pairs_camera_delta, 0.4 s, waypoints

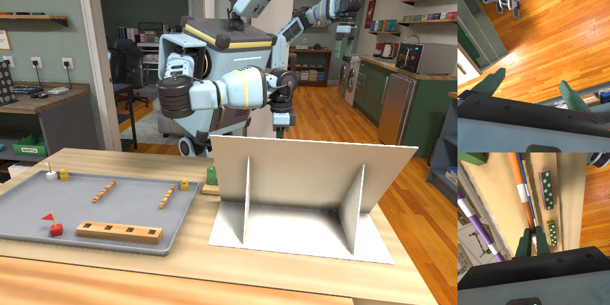R 162 -16 931, 3 92 39, 13 -39 91, 11. L 523 -450 1333, -1 92 40, 68 -28 68, 110. Base. Camera 1339, 1 -92 -40

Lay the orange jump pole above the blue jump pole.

R: position x=-1 y=+12 z=+5 rotation rx=+0.0 ry=-0.1 rz=-0.1 grip=-11 | L: position x=+0 y=+0 z=+0 rotation rx=+0.0 ry=+0.1 rz=+0.0 | base forward=+1 left=+0 turn_left=+0.0
